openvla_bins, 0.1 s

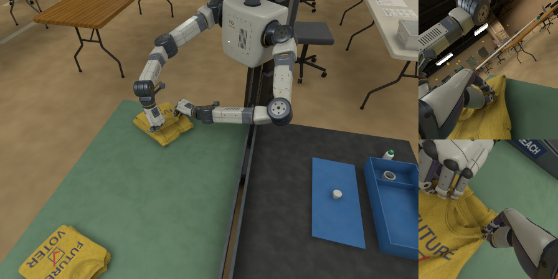R -266 -60 1326, -35 49 80, 71 70 -12, 0, tips 15 43 124, 22 54 127, 4 41 122, -13 47 122, -27 49 110. L -147 -140 1405, -44 32 84, 63 77 4, 0, tips 15 -39 125, 23 -51 126, 8 -52 126, -12 -47 122, -28 -49 109. Camera 1769, 0 -70 -71

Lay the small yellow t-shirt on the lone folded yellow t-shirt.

129 127 125 129 125 129 0 128 128 128 128 128 128 128 128 128 128 128 128 128 128 128 128 125 126 128 128 128 0 128 128 128 128 128 128 128 128 128 128 128 128 128 128 128
